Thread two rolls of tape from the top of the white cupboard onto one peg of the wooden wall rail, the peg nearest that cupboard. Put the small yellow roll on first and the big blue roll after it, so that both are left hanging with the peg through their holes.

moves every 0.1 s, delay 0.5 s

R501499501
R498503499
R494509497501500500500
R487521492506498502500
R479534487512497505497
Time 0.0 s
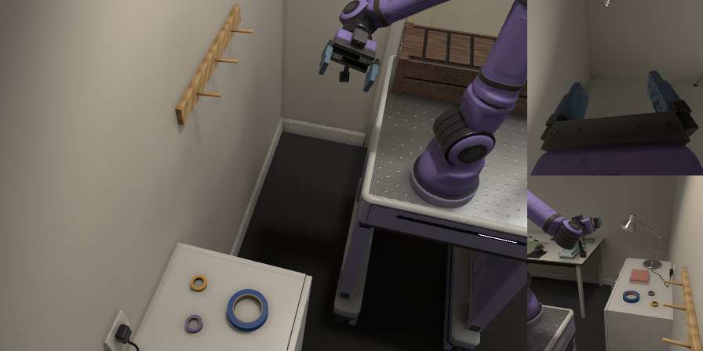C552 R545670454475507403593529478094e643614474

R473545483520494507500
R470552481527491509497
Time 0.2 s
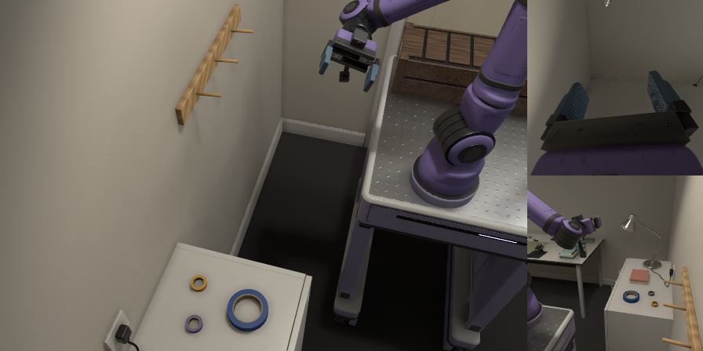C552 R545670454475507403593529478094e643614474

R469553481530488511500
R468553481531486511497
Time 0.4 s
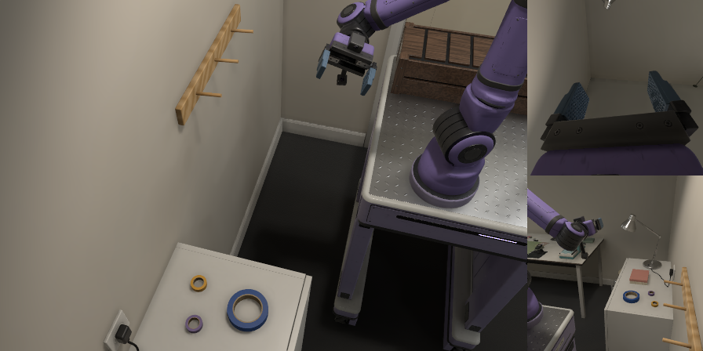C552 R543673453476508403593530479094e641613474

R468552482529486511500
R468551482527485511497
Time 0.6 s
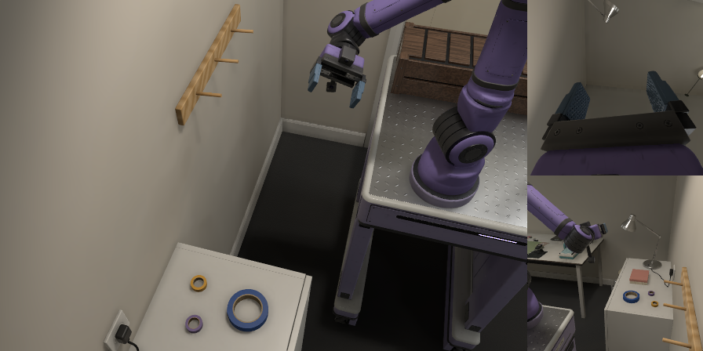C552 R538682449478518404592536486091e633613473

R468550483526484511500
R467551482525483511497
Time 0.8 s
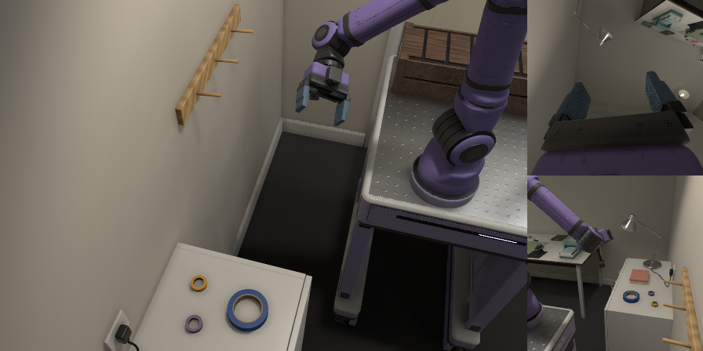C552 R531694445484537409590544502088e623613471

R466550483523482511500
R466549482521482511497
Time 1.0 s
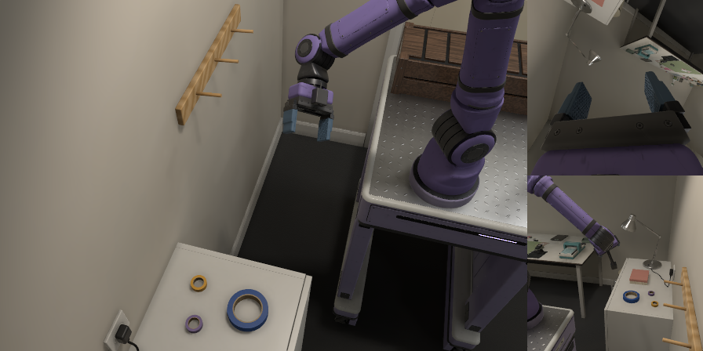C552 R523706440490556418585548523085e613614468

R466548482519482511500
R465548483518481512496
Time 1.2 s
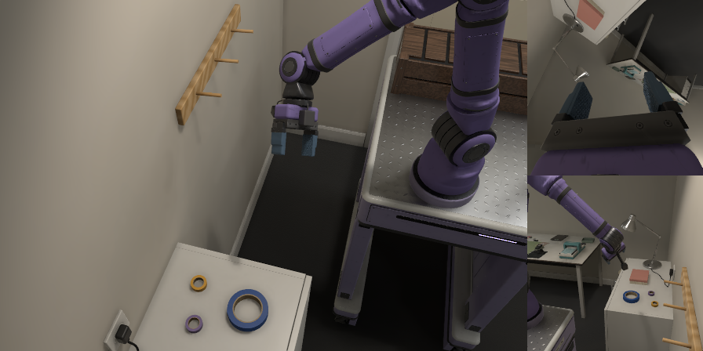C552 R516717436494570429577549542082e603616464

R464548483517480513500
R464547482515481513500
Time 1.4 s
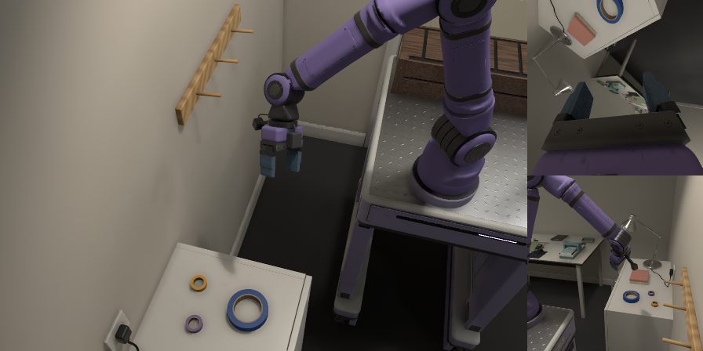C552 R509729432497582443566545561079e593619459

R464546482513481514500
R464546483512481516500
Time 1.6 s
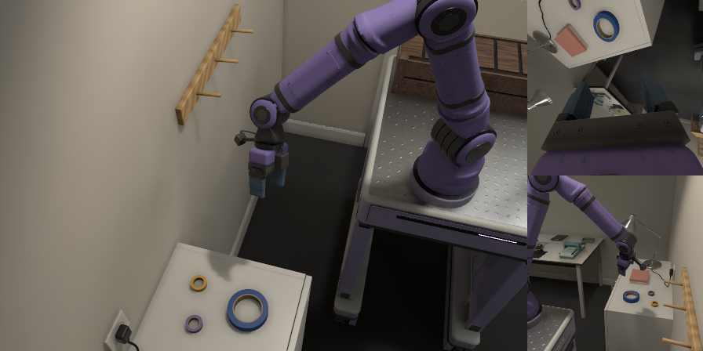C552 R501740428497589455552540575076e583624452

R464546483511481517500
R464547482510481518497
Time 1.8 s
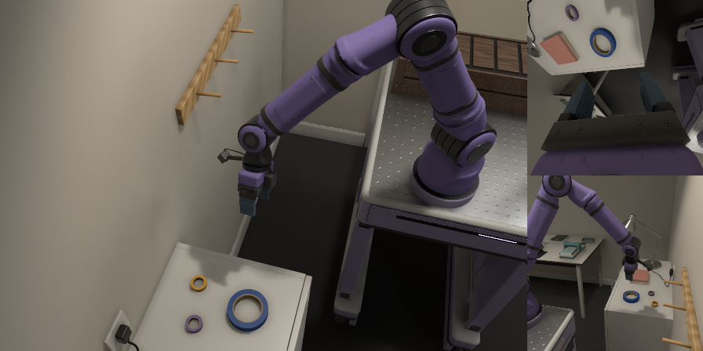C552 R495749425496593464541535585072e573630446

R464546483508482519500
R464546483506483520500
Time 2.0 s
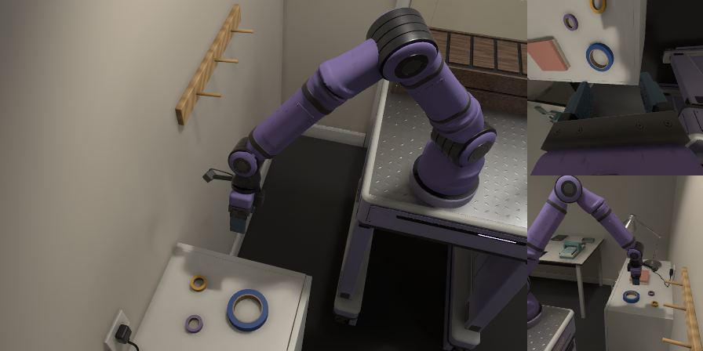C552 R485762420490597476520526595072e565637439

R468543485504486517500
R474536488502491512500
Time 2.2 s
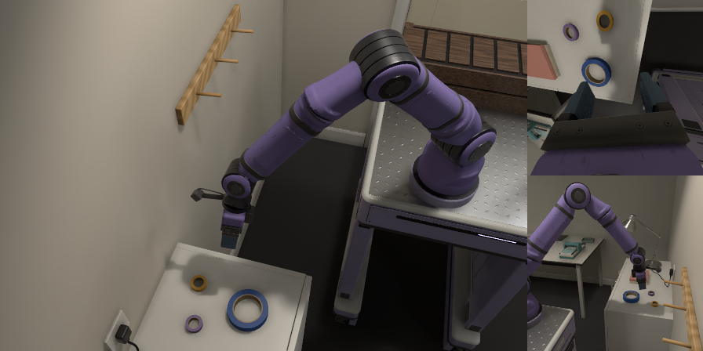C552 R476773416481597482502518598072e558645433

R482526492500496507500
R489516496499499503500
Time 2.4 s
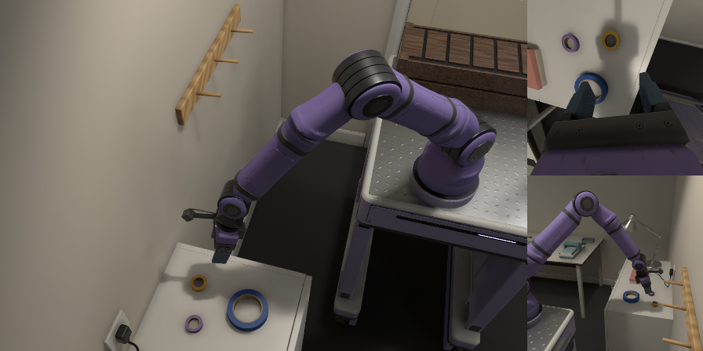C552 R468784412471594486485510598069e550653430

R495507499
R500502500
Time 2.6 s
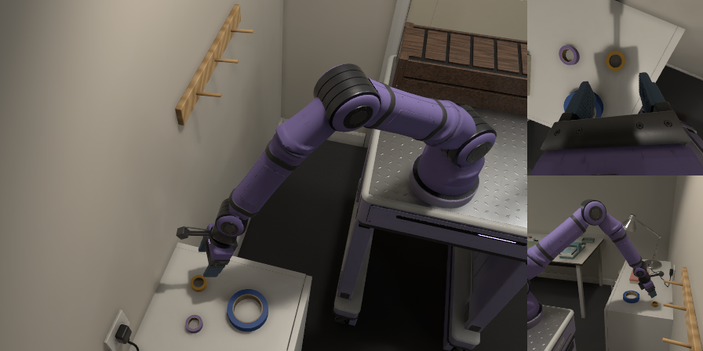C552 R460795408459590485472503596069e542662431

R501499501500500501500
hold
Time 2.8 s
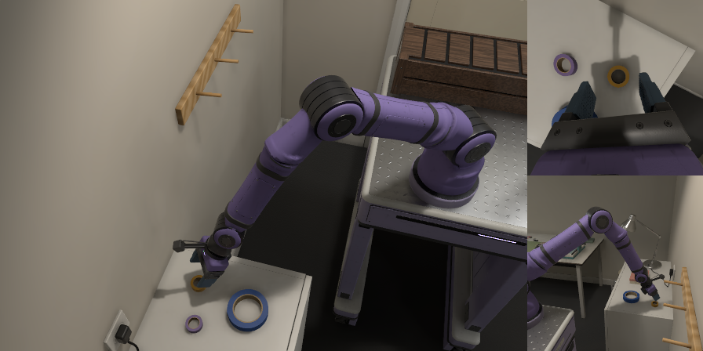C552 R455802405454587484466500594069e535671433

hold
R500502502
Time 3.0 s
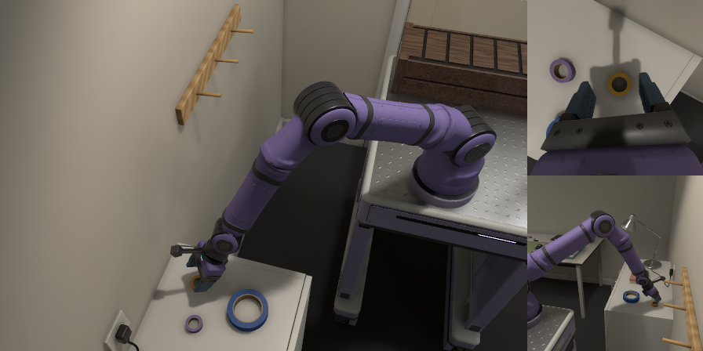C552 R453806404453586483466500594069e532675434

R498509503
R497515503500501500500
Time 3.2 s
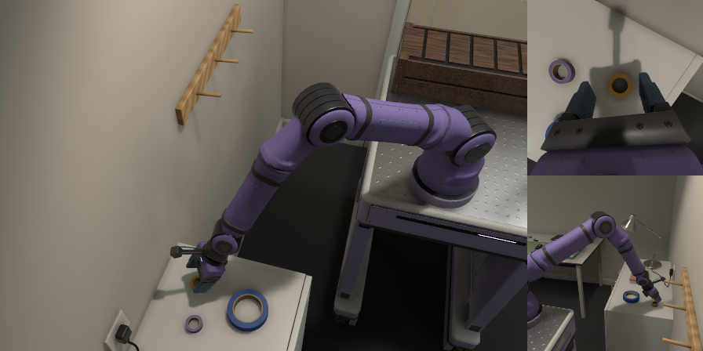C552 R453806404452586483466500594069e532676434

R496518501
R497516500
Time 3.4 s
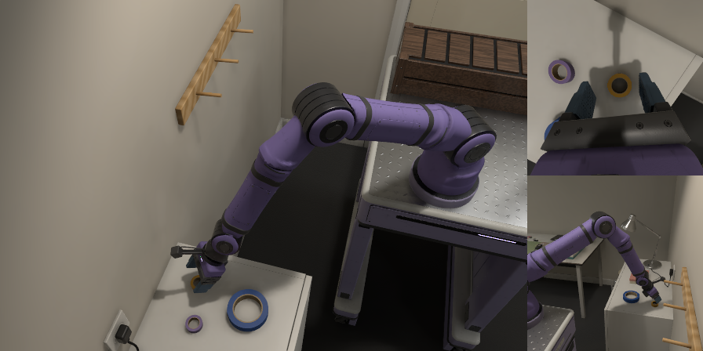C552 R453806404452586483466499594069e532676434

R498511500
R499504500
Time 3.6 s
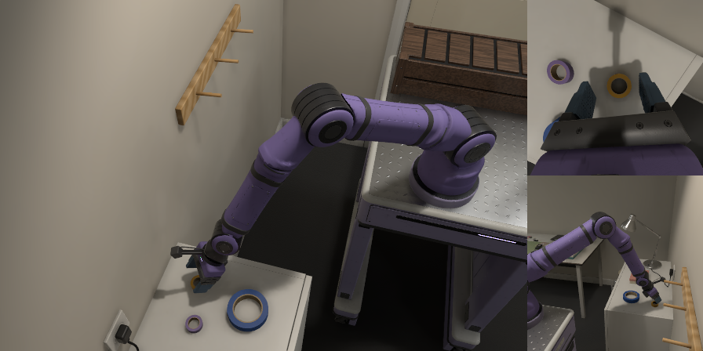C552 R452807404452586483466499594069e531677434

R501501500
hold
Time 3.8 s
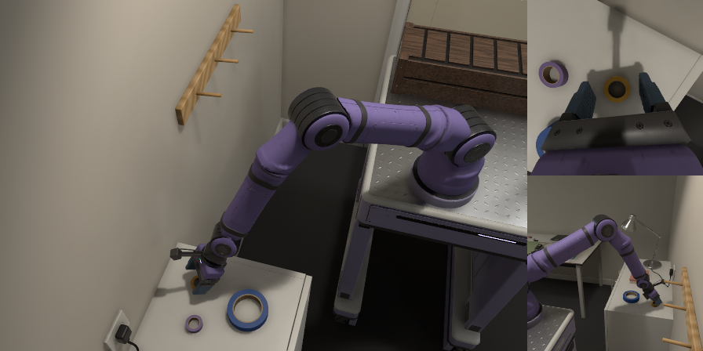C552 R451811405452586483467499594069e530680434

hold
R501499500500500500465
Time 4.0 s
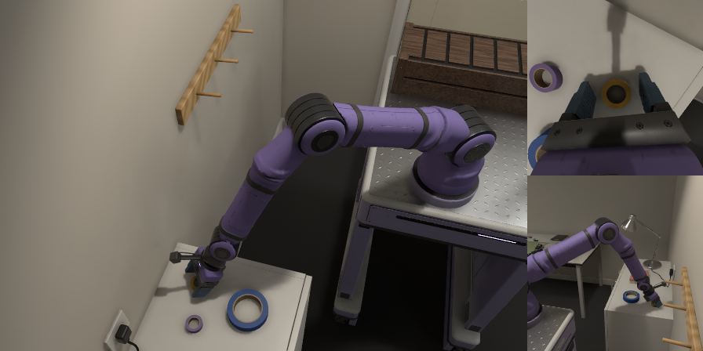C552 R451815405452586484467499594069e528683434

hold
hold
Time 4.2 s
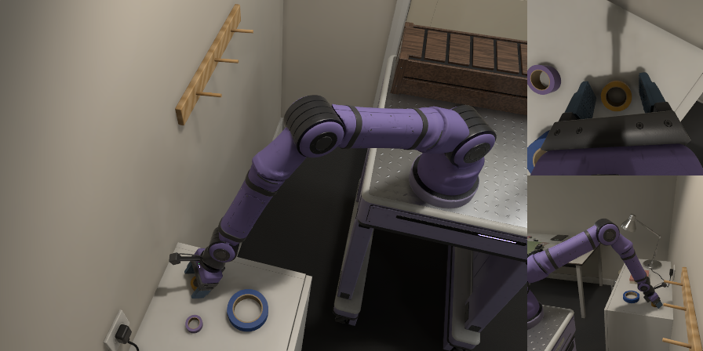C552 R450816404452586483467500594069e528685434

hold
hold
hold
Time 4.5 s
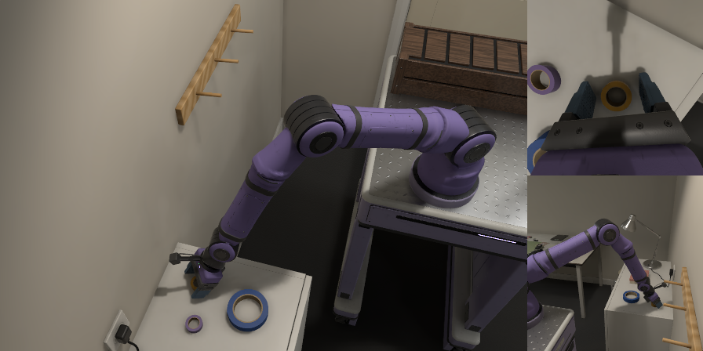C552 R450816404452586483467500594069e528685434

R501495501
R501489501
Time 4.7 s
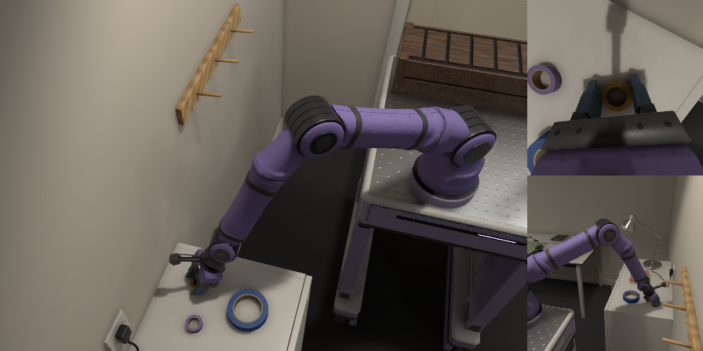C552 R450816404452586483467500594045e528685434

R501477501
R501465501
R501451501
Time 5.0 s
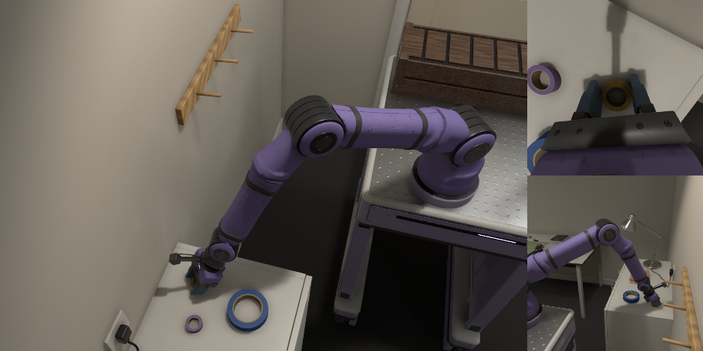C552 R450816404452586483467500594045e528685434

R502443501
R505439505
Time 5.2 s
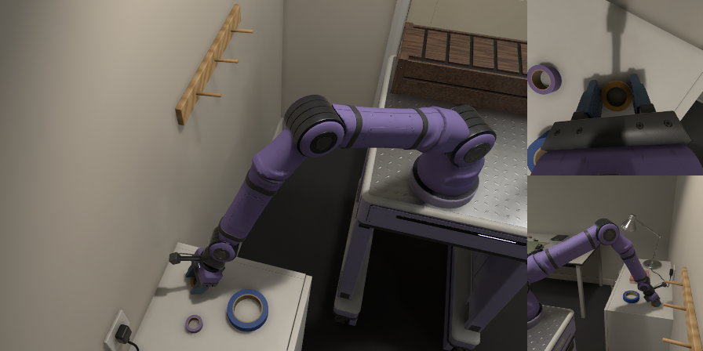C552 R450815404452586483467500594045e528685434

R508441512
R514444520501498501500
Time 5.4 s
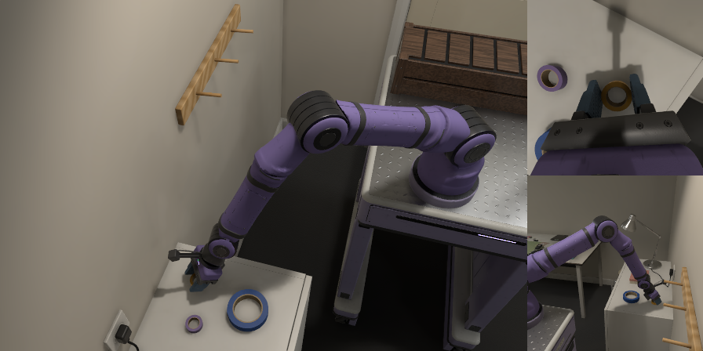C552 R450809404452586483467500594045e529681434

R518449528504495502500
R521453534511487506500
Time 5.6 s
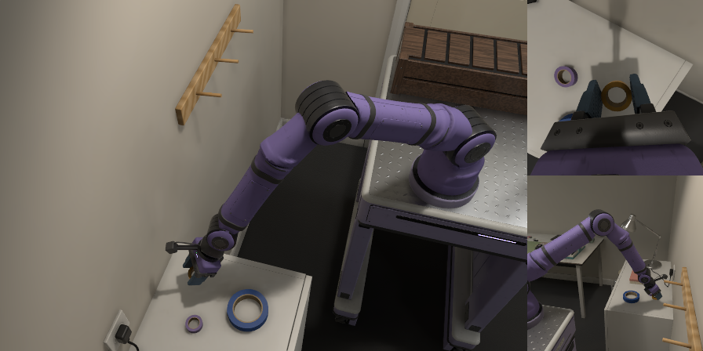C552 R450798405452586483467499594045e533674433

R522458537518480510500
R523462540521478513500
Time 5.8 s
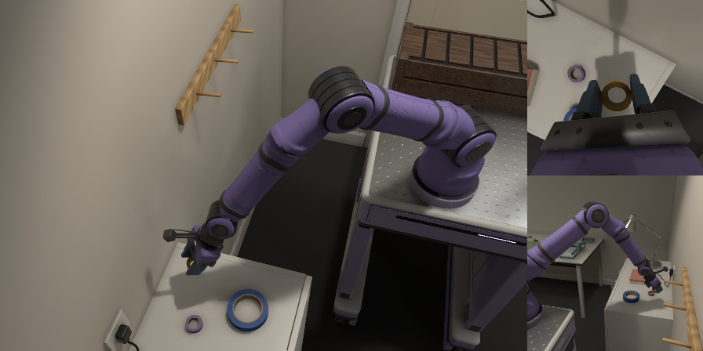C552 R451785406452586483467500594045e540665432

R523465541522478514500
R523468542523478514500
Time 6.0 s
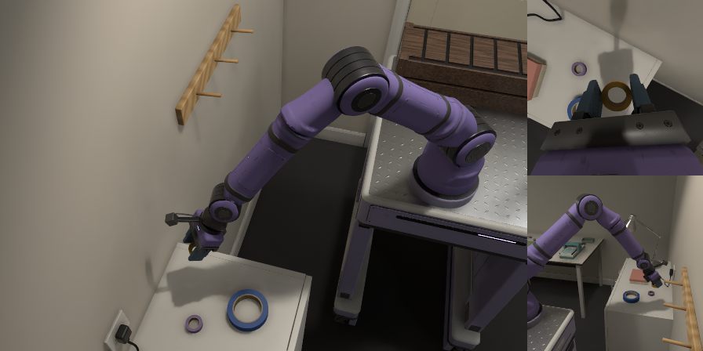C552 R455774411451586484464498593045e546655435

R522470542523478514500
R521471544522479515500
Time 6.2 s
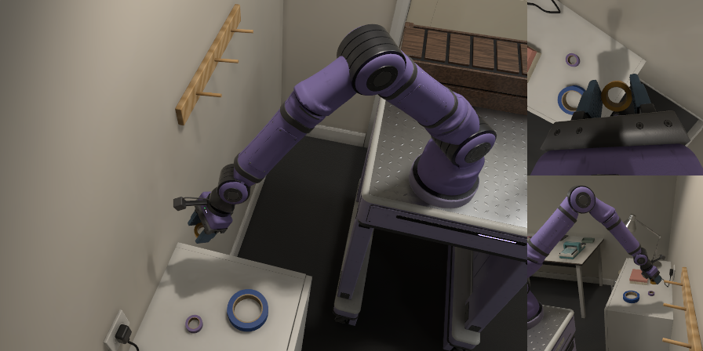C552 R459764418448584486454486588045e553646440

R520472544522480515500e526482521
R519473543523480514500
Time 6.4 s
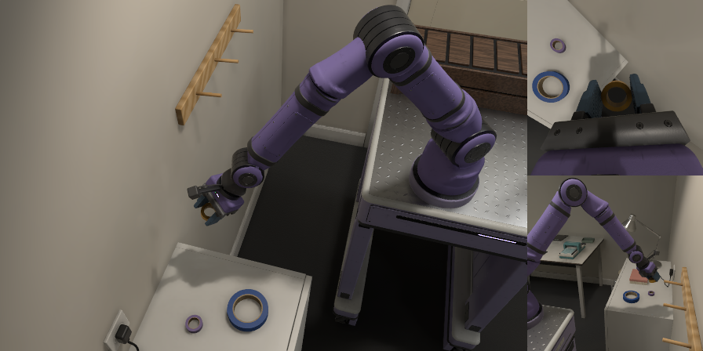C552 R464756427441580490442467574045e560639444

R518474544524480515500
R516475544524481515500
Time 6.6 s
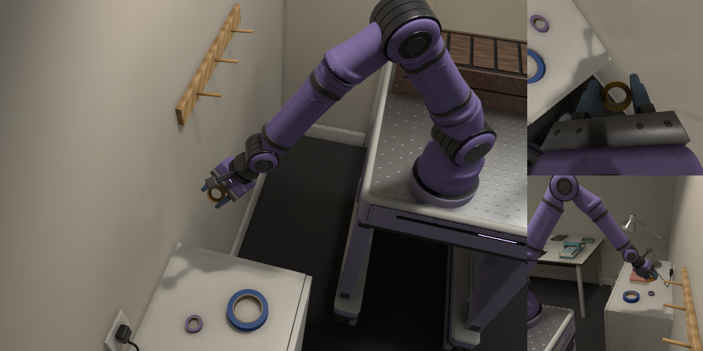C552 R469749436434575493435449556045e567633447

R514475545524481515500
R511476544524481514500
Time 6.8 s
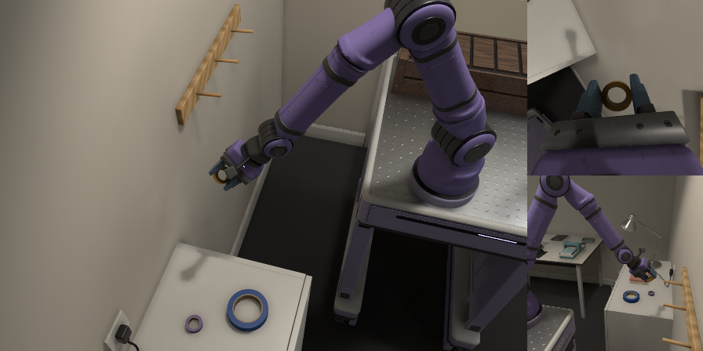C552 R473743446427568494434433536045e574628452

R507477543524482514500
R503479539520485511500
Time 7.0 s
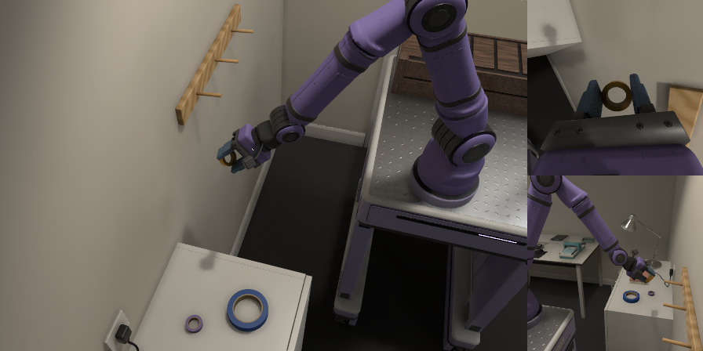C552 R477737455421561493438422512045e579625456

R500481533515489508500
R499486524508494505500
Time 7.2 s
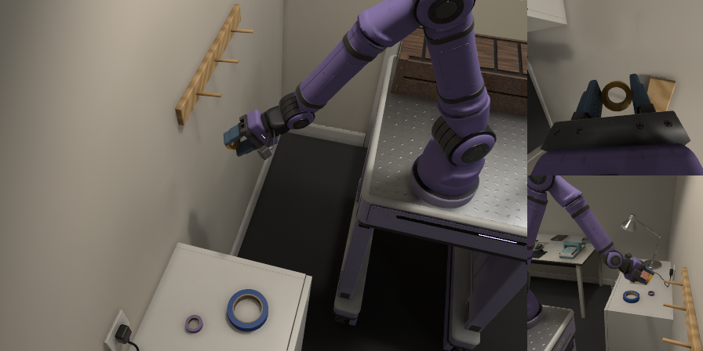C552 R480732465416553492448415488045e584623460

R498491516503498502500
hold
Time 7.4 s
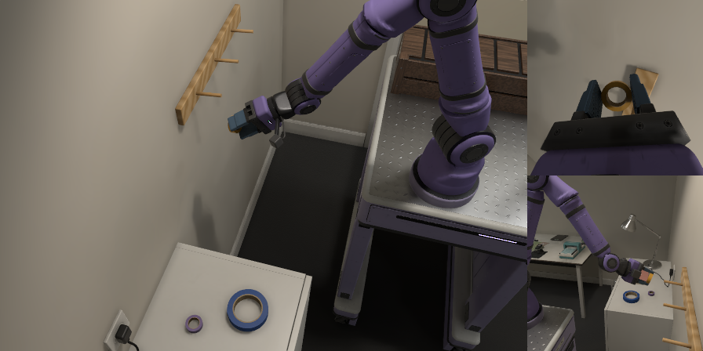C552 R482727474412546488460415466045e587621463

hold
R502499501
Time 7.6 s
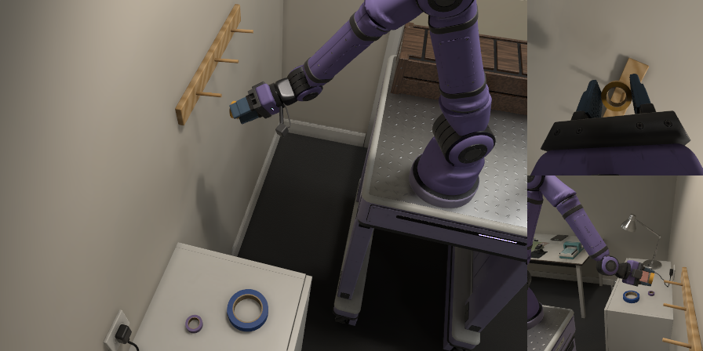C552 R482723483410541485471418450045e588621466

hold
R500499501
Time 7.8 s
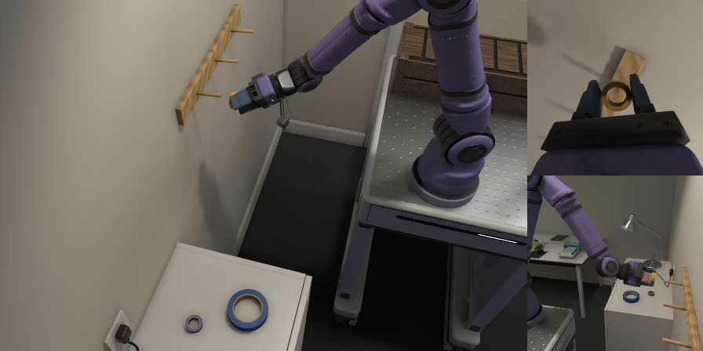C552 R481721486410539483475420446045e588621468

R496500502
R492502505
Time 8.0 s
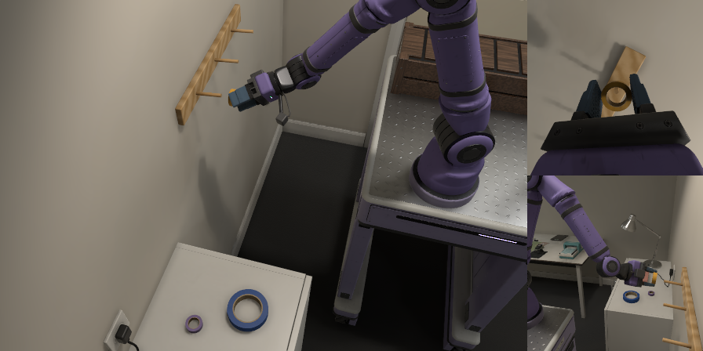C552 R481720488409539483476420445045e588621469

R484504508500499500500
R476504510e477510506
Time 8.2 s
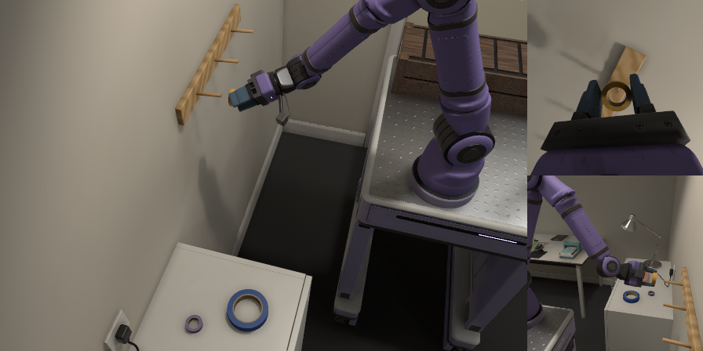C552 R481720488409539483476420445045e588621469

R472504510500499501500
R473503510
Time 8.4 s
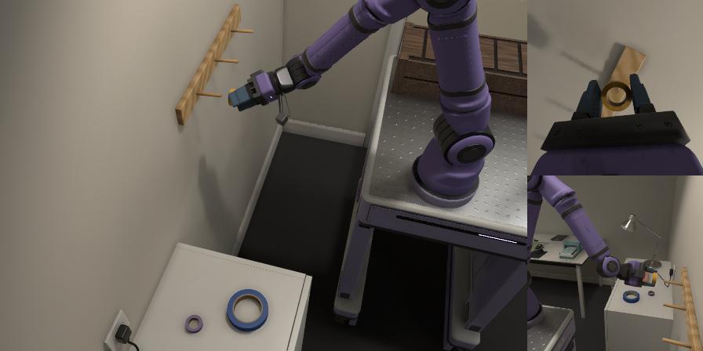C552 R480720488409539483476420445045e588621469

R477502507500500500500
R482501507
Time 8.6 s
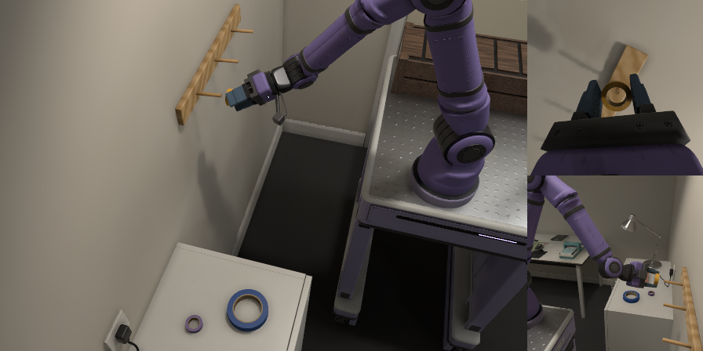C552 R478721490410539483476420445045e586621469

R486501506
R490503504
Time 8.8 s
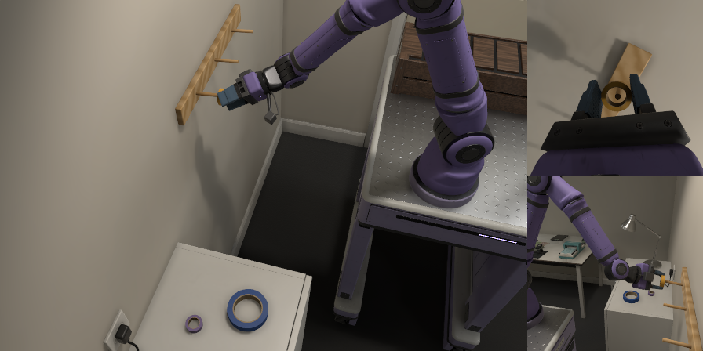C552 R471722492410539482476420445045e581624470

R494503502
R497502502
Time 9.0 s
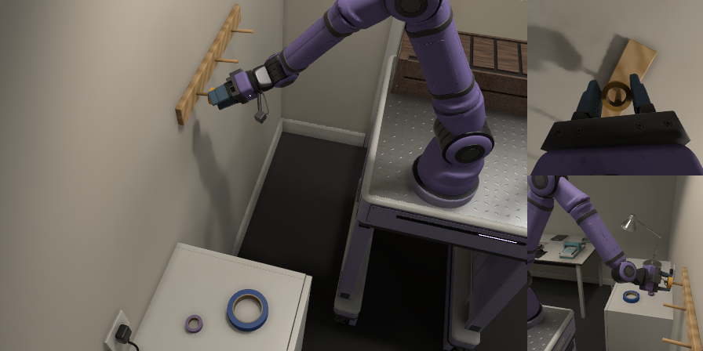C552 R465723493410539482477420445045e575626471

R500500501
hold
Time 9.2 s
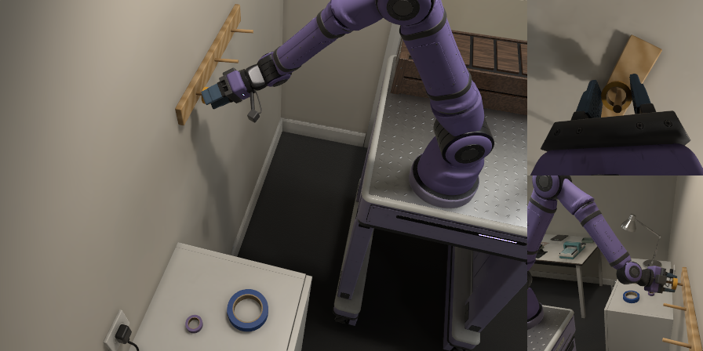C552 R461724495410539482476420445045e572628471

hold
R501499501500500500522
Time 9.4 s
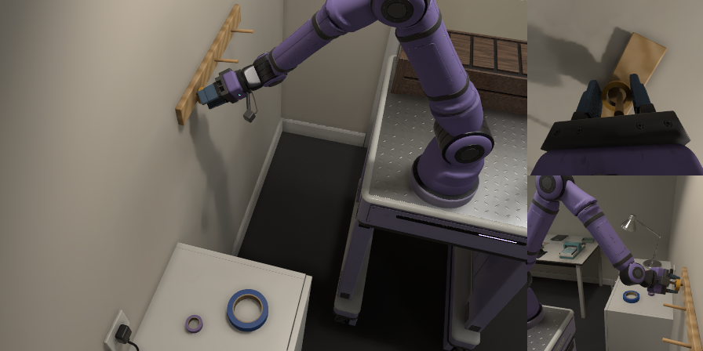C552 R459725495410539482477420445045e570630471

hold
hold
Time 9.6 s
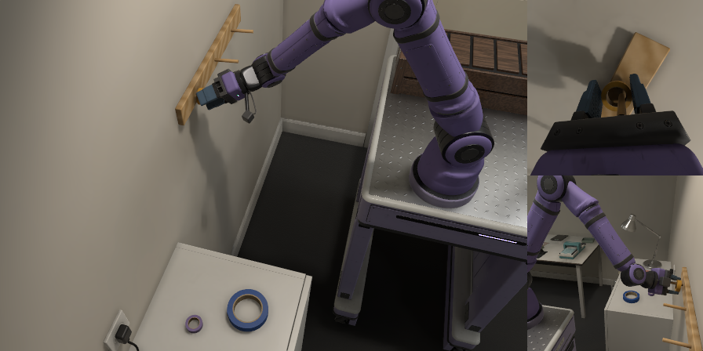C552 R458725496410539482477420445045e569630471

hold
R503499500
R507498498
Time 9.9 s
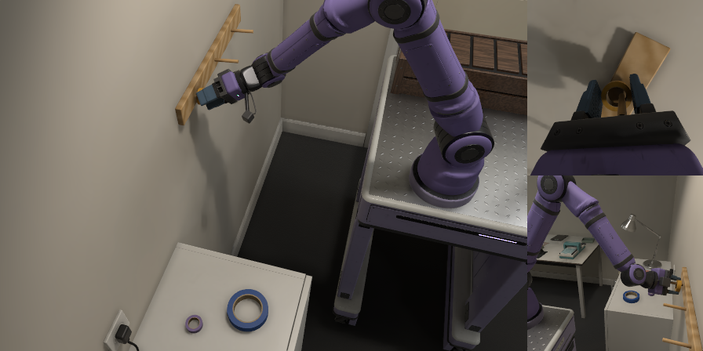C552 R459725496410539482477420445045e569630471

R518496495
R532495492
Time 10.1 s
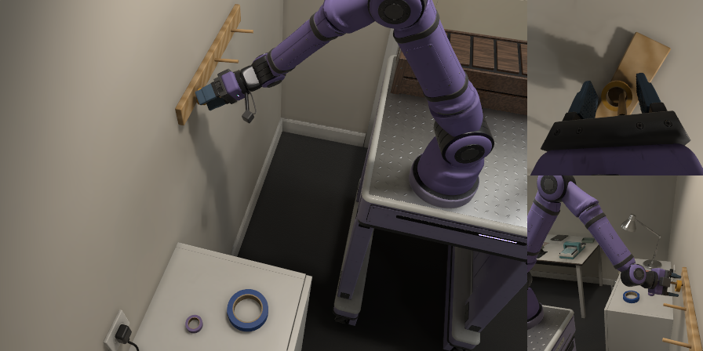C552 R459725496410539482476420445067e569630472

R540497486
R541500478
